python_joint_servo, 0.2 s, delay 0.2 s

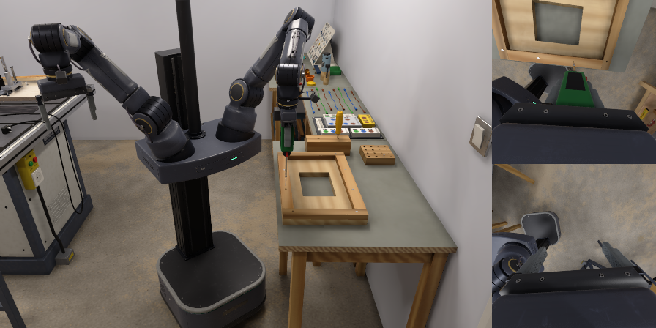R joints -30 -28 -41 91 -39 104 -20, 206 -484 401, 0 0 -100, 0 -100 0, 110. L joints 13 26 43 104 -38 71 101, 414 128 246, 0 1 -100, 82 -57 0, 42. Torso joints 586. Base. Camera 1305 -619 810, -73 47 -49, 56 83 -2
right.servo_j([-0.518, -0.493, -0.714, 1.589, -0.686, 1.814, -0.355])
right.gripper.move(0.110)
left.servo_j([0.235, 0.461, 0.756, 1.820, -0.663, 1.246, 1.763])
left.gripper.move(0.042)
torso.move(0.586)
base.move(0.000, 0.000, 0.000)

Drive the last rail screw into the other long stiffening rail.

left.servo_j([0.242, 0.458, 0.754, 1.827, -0.663, 1.239, 1.759])
left.gripper.move(0.032)
